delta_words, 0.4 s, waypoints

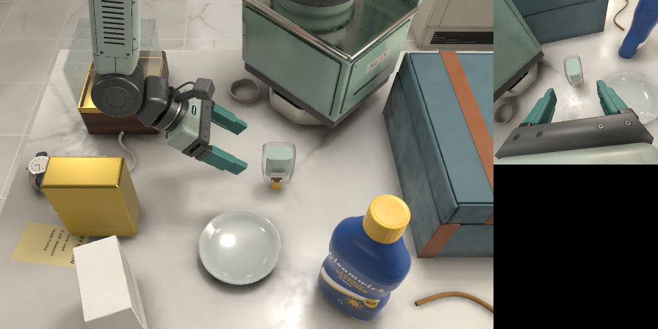R -12 615 492, 77 64 0, 0 0 -100, 77. Camera 738, 1 81 59, 100 -1 0

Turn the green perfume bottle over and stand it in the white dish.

R right 77 down 68 away 1 tipaway 0
